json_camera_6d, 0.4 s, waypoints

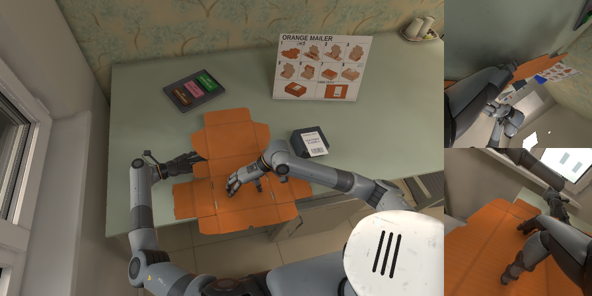R 89 167 992, -5 70 72, -99 6 -13, 96, tips 17 -13 122, 29 106 123, 6 107 124, -18 107 121. L -95 14 985, 76 -57 -32, -53 -25 -81, 28, tips 57 -104 74, 33 -142 97, 6 -153 102, -22 -149 91. Base. Camera 1938, 2 -55 -84
{"right": {"position": [0.089, 0.167, 0.992], "rotation": [0.131, 0.715, -0.687, -0.990, 0.058, -0.129], "gripper": 0.096, "thumb": [0.017, -0.013, 0.122], "index": [0.029, 0.106, 0.123], "middle": [0.006, 0.107, 0.124], "ring": [-0.018, 0.107, 0.121]}, "left": {"position": [-0.095, 0.014, 0.985], "rotation": [-0.379, -0.787, 0.486, -0.530, -0.246, -0.811], "gripper": 0.028, "thumb": [0.057, -0.104, 0.074], "index": [0.033, -0.142, 0.097], "middle": [0.006, -0.153, 0.102], "ring": [-0.022, -0.149, 0.091]}, "base": [0.000, 0.000, 0.000]}

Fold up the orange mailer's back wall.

{"right": {"position": [0.091, 0.172, 0.999], "rotation": [0.120, 0.704, -0.700, -0.993, 0.071, -0.100], "gripper": 0.096, "thumb": [0.017, -0.013, 0.122], "index": [0.029, 0.106, 0.124], "middle": [0.006, 0.107, 0.125], "ring": [-0.018, 0.107, 0.121]}, "left": {"position": [-0.087, 0.007, 0.986], "rotation": [-0.338, -0.810, 0.479, -0.550, -0.243, -0.799], "gripper": 0.028, "thumb": [0.059, -0.103, 0.074], "index": [0.033, -0.142, 0.097], "middle": [0.006, -0.153, 0.102], "ring": [-0.021, -0.141, 0.101]}, "base": [0.000, 0.000, 0.000]}
